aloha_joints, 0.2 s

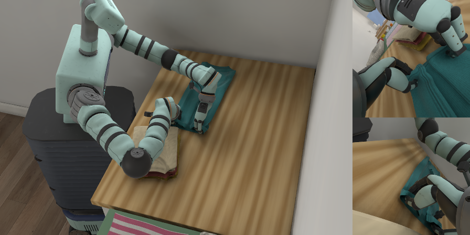R joints 79 74 -70 137 86 -53 28, 400 -101 14, 0 0 -100, 33 95 0, 4, tips 14 35 100, 17 50 103, 3 53 103. L joints 79 7 -38 70 106 -102 -15, 502 -134 13, 1 0 -100, 32 95 1, 7, tips 14 -33 101, 18 -50 103, 4 -55 104. Torso joints 135. Base. Camera 512 -1226 1211, -6 69 -72, 100 2 -7
[1.378, 0.124, -0.667, 1.221, 1.844, -1.786, -0.255, 0.08, 0.014, -0.033, 0.101, 0.018, -0.050, 0.103, 0.004, -0.055, 0.104, 1.372, 1.297, -1.222, 2.385, 1.509, -0.925, 0.483, 0.04, 0.014, 0.035, 0.100, 0.017, 0.050, 0.103, 0.003, 0.053, 0.103, 0.135, 0.000, 0.000, 0.000]

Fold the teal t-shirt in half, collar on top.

[1.372, 0.128, -0.665, 1.226, 1.845, -1.785, -0.258, 0.00, 0.016, -0.053, 0.091, 0.017, -0.036, 0.097, 0.004, -0.047, 0.101, 1.373, 1.290, -1.224, 2.383, 1.504, -0.931, 0.492, 0.00, 0.015, 0.044, 0.098, 0.017, 0.040, 0.101, 0.003, 0.049, 0.102, 0.135, 0.000, 0.000, 0.000]
